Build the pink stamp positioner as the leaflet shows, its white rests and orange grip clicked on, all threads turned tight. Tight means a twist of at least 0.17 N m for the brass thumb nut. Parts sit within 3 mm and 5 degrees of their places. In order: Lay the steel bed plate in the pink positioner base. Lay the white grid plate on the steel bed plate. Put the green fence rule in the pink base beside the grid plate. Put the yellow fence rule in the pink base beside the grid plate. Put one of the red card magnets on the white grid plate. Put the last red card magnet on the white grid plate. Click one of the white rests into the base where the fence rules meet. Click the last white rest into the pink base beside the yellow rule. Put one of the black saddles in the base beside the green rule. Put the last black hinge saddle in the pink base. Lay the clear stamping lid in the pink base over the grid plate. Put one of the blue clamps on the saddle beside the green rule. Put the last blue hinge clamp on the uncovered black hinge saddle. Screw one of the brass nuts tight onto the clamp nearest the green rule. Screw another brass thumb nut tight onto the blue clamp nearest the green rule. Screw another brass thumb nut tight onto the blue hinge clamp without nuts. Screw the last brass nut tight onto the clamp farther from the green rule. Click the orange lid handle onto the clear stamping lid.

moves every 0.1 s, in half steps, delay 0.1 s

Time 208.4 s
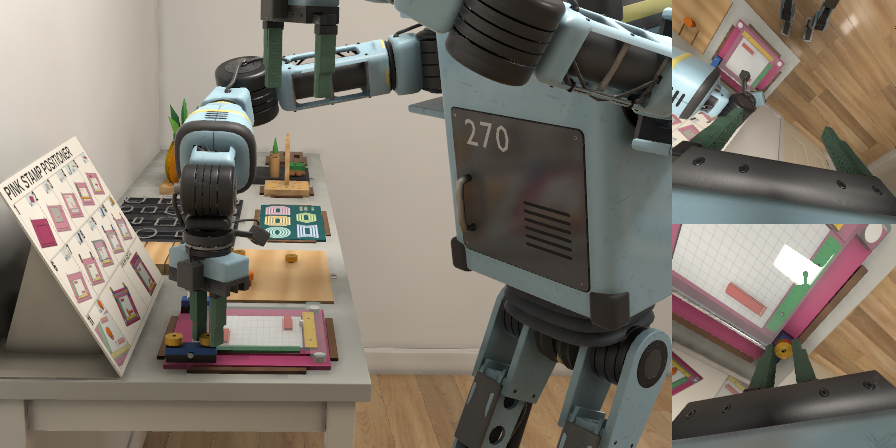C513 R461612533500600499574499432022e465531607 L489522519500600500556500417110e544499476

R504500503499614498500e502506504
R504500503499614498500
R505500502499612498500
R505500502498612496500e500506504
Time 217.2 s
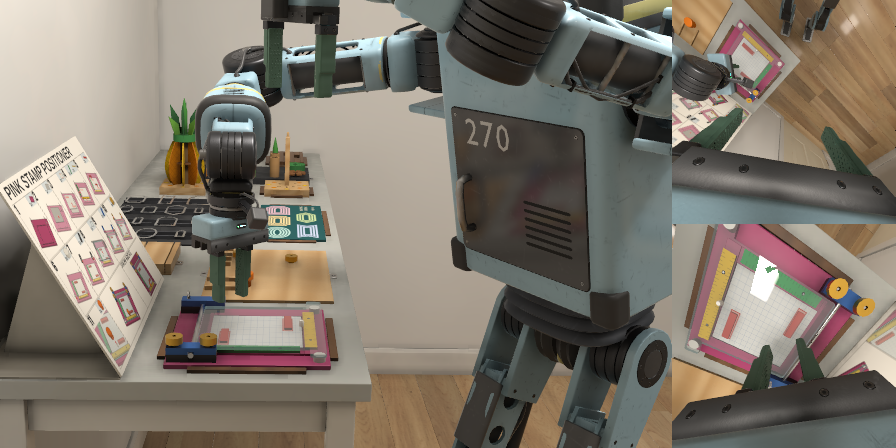C513 R465604561500600499436500423034e464528634 L489522519500600500556500417110e544499476

R518504605500436500500
R519504605500436500500
R520504606502436499500
R519504605502436499500
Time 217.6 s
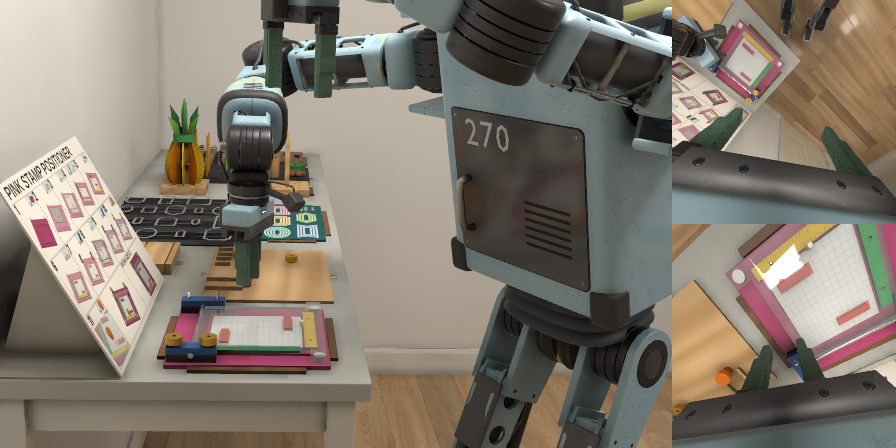C513 R469605585500600499479499402034e470525656 L490522519500600500556500417110e544499476

R519506607502434499500
R518506605502434499500
R518506605500436500500
R519506605500436500500
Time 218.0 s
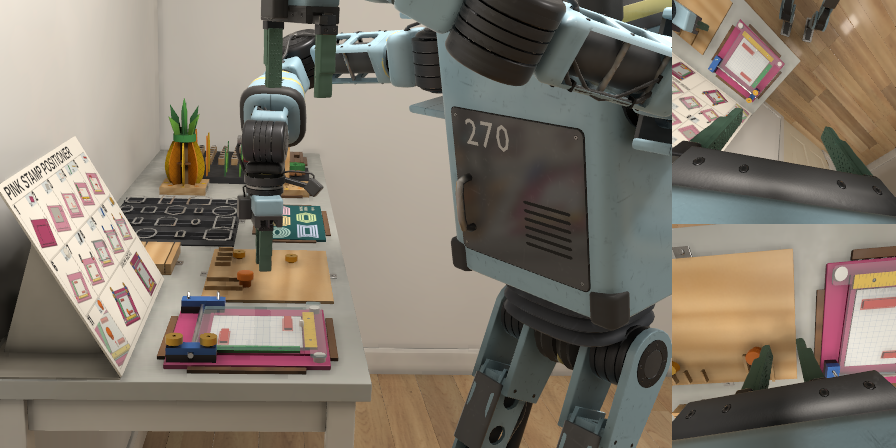C513 R473606608500600500528499404034e484522676 L489522519500600500556500417110e544499476

R519508605500434500500
R518508605502434499500
R518508605502438499500e590480553
R517508604500444500500
